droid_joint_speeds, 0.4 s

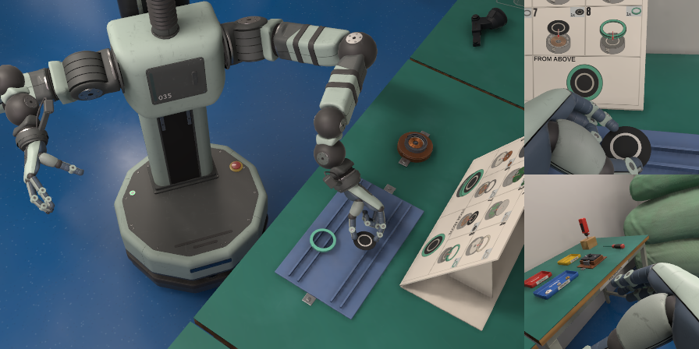R joints 158 94 73 141 74 11 24, 436 -303 1000, 63 63 -45, 72 -69 5, 81, tips 13 -10 103, 18 89 104, 3 90 105, -11 90 102. L joints 114 47 68 96 62 37 35, 650 296 842, 66 -30 -69, -41 -91 1, 22, tips 13 -15 104, 12 -62 105, 6 -37 57, -8 -35 51. Torso joints 523. Base. Camera 1316 -151 2089, -58 18 -80, 31 95 -1

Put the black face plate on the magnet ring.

[0.00, 0.00, 0.00, 0.00, 0.00, 0.01, 0.00, 0.00, 0.000, 0.000, 0.000, 0.000, 0.000, 0.000, 0.000, 0.000, 0.000, 0.000, 0.000, 0.000, 0.21, 0.66, 0.04, 0.57, 0.41, 0.08, 0.13, 0.91, 0.000, 0.000, 0.000, 0.000, 0.000, 0.000, 0.000, 0.000, 0.000, 0.000, 0.000, 0.000, 0.001, 0.000, 0.000, 0.000]
